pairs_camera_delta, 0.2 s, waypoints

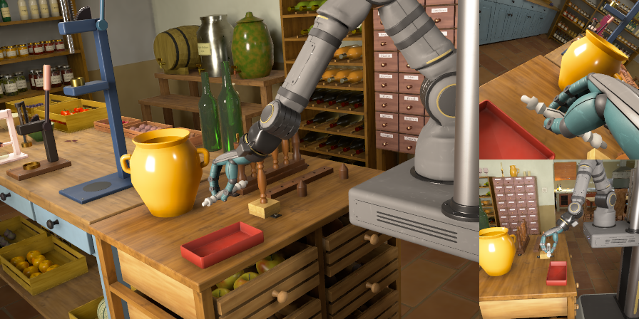R -41 74 1131, -21 96 19, -69 -28 67, 12, tips 12 27 104, 18 50 105, 3 52 105. Base. Camera 506, -10 -95 -30

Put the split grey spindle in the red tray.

position x=-8 y=+42 z=-33 rotation rx=-7.0 ry=+4.7 rz=+0.7 grip=-12 thumb thumb_x=+1 thumb_y=+14 thumb_z=-4 index index_x=-1 index_y=-9 index_z=-3 middle middle_x=+1 middle_y=-6 middle_z=-2 | base forward=+0 left=+0 turn_left=+0.0
